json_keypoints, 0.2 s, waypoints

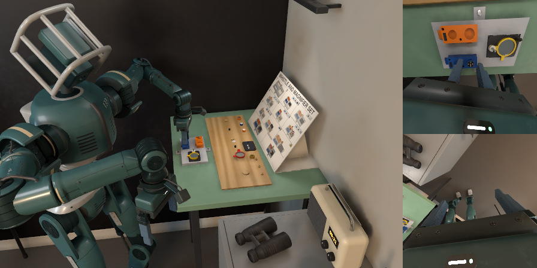R 495 -223 260, 0 0 -100, 0 -100 0, 110. L 217 409 55, 1 0 -100, 28 -96 0, 32. Base. Camera 871 -718 904, -38 75 -54, 90 43 -4
{"right": {"points": [494.6, -223.0, 380.0, 494.7, -157.9, 260.0, 494.7, -287.9, 260.0]}, "left": {"points": [216.0, 408.9, 175.2, 223.9, 384.2, 55.2, 209.4, 434.4, 55.2]}, "base": [0.0, 0.0, 0.000]}

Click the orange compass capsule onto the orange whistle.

{"right": {"points": [494.7, -222.8, 379.9, 494.8, -157.8, 259.9, 494.8, -287.8, 259.9]}, "left": {"points": [227.8, 438.1, 178.9, 234.0, 412.9, 58.9, 223.1, 464.0, 59.0]}, "base": [0.0, 0.2, 0.000]}
